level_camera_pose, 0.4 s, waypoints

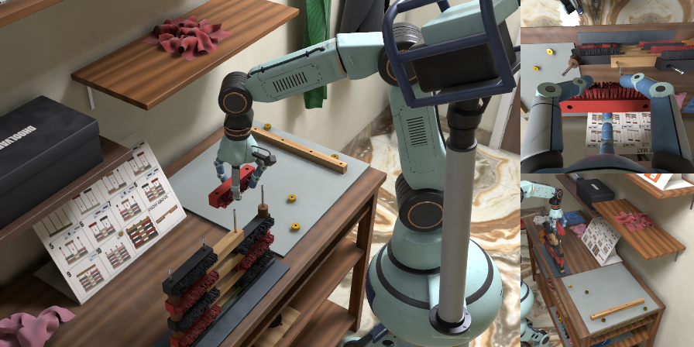R -57 947 1169, -1 100 -1, -92 -1 -39, 51, tips 0 -32 146, 27 14 146, -33 19 147. Base. Camera 1289, 0 61 79, 100 1 0
R486737542499600499408499461051t500500500i500500500m500500500 B500500500

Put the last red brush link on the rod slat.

R495741544498600500408499461037t500504499i493500498m510493497
